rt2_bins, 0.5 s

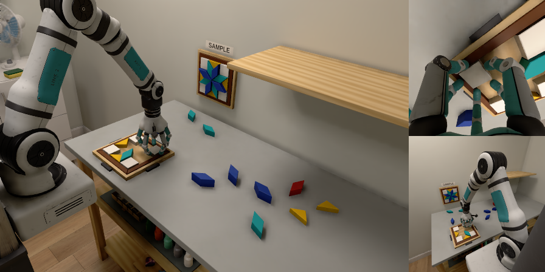R 513 79 36, 0 0 -100, 0 100 0, 59, tips 0 -38 146, 35 -12 147, 22 30 147, -22 30 147, -35 -12 147. Base. Camera -114 -735 722, 64 56 -52, 68 -73 4

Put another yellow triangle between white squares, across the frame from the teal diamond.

0 128 128 148 128 128 128 175 128 132 128 124 130 128 126 125 128 131 124 128 132 129 128 128 128 128
